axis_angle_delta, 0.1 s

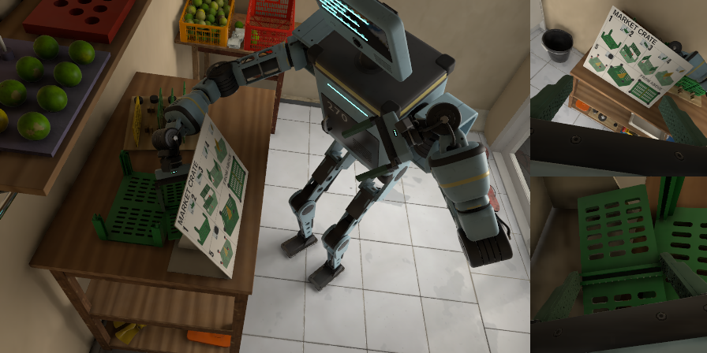R 656 -144 56, 20 66 -72, 94 -35 -6, 100. L 366 209 444, 66 -45 -61, -42 -88 20, 110. Base. Camera 992 560 1145, -45 -46 -77, -79 61 10

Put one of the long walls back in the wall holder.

right position: 0.3 -0.1 2.4; rotation: 0.93 0.36 0.00 4.5; gripper: 9.0
left position: 0.0 0.0 0.0
base: 0.0 0.0 0.0
